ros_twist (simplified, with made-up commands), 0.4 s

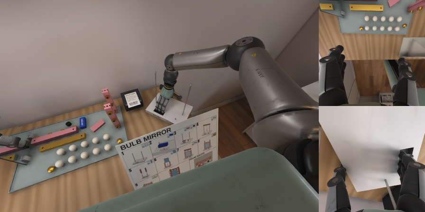R 600 -215 787, -1 8 -100, -62 79 7, 126, tips 0 -73 146, 23 69 147, 0 71 146, -23 73 146. L 334 354 1127, 0 0 -100, 0 -100 0, 126, tips 0 76 145, 23 -74 147, 0 -74 147, -23 -74 147. Base. Head -17 53. Camera 126 -21 1431, 58 -18 -80, -30 -95 0

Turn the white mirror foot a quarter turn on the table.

right_twist: {linear: {x: -0.011, y: -0.045, z: 0.000}, angular: {x: -0.02, y: 0.01, z: -0.71}}
right_gripper: {position: 0.111}
right_thumb: {thumb_x: 0.000, thumb_y: 0.000, thumb_z: 0.000}
right_index: {index_x: 0.000, index_y: 0.003, index_z: 0.000}
right_middle: {middle_x: 0.000, middle_y: 0.000, middle_z: 0.000}
right_ring: {ring_x: 0.000, ring_y: 0.000, ring_z: 0.000}
left_twist: {linear: {x: 0.000, y: -0.001, z: 0.000}, angular: {x: 0.00, y: 0.00, z: 0.00}}
left_gripper: {position: 0.126}
left_thumb: {thumb_x: 0.000, thumb_y: 0.000, thumb_z: 0.000}
left_index: {index_x: 0.000, index_y: 0.000, index_z: 0.000}
left_middle: {middle_x: 0.000, middle_y: 0.000, middle_z: 0.000}
left_ring: {ring_x: 0.000, ring_y: 0.000, ring_z: 0.000}
cmd_vel: {linear: {x: 0.000, y: 0.000}, angular: {z: 0.000}}
head: {pan: 0.00, tilt: 0.00}
